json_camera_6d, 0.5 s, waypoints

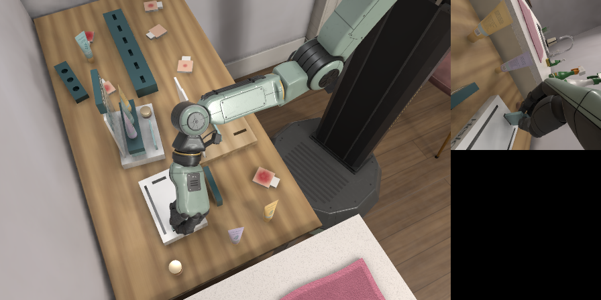R -113 171 876, -45 64 63, 42 77 -48, 3, tips 19 45 149, 31 67 150, 8 68 150, -14 52 67. Base. Camera 934, 0 -48 -88
{"arm": {"position": [-0.113, 0.171, 0.876], "rotation": [0.789, -0.048, 0.613, 0.422, 0.768, -0.483], "gripper": 0.003, "thumb": [0.019, 0.045, 0.149], "index": [0.031, 0.067, 0.150], "middle": [0.008, 0.068, 0.150], "ring": [-0.014, 0.052, 0.067]}, "base": [0.000, 0.000, 0.000]}

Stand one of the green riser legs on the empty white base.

{"arm": {"position": [-0.114, 0.173, 0.879], "rotation": [0.789, -0.053, 0.612, 0.422, 0.772, -0.476], "gripper": 0.000, "thumb": [0.020, 0.057, 0.145], "index": [0.030, 0.060, 0.148], "middle": [0.008, 0.063, 0.147], "ring": [-0.014, 0.052, 0.067]}, "base": [0.000, 0.000, 0.000]}
